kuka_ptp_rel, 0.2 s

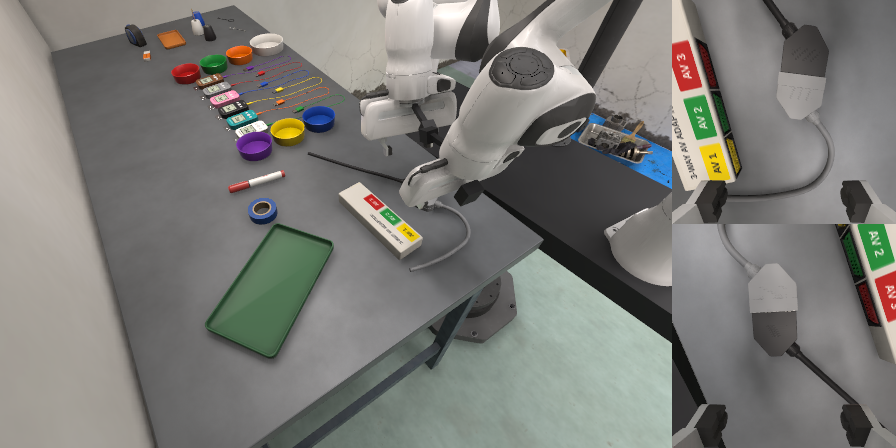R joints 46 -12 -2 166 30 13 -52, 354 -104 89, 11 27 -96, 92 -38 0, 80. L joints 23 0 17 146 25 30 -83, 410 47 95, -5 -23 -97, -98 22 0, 80. Camera 838 306 577, -36 -52 -77, -80 60 -4

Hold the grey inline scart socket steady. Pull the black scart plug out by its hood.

R: PTP_REL {A1 12.12, A2 4.04, A3 -7.93, A4 -2.25, A5 21.17, A6 -3.95, A7 -19.23}
L: PTP_REL {A1 0.38, A2 2.69, A3 1.24, A4 -0.14, A5 9.52, A6 -1.49, A7 -11.95}
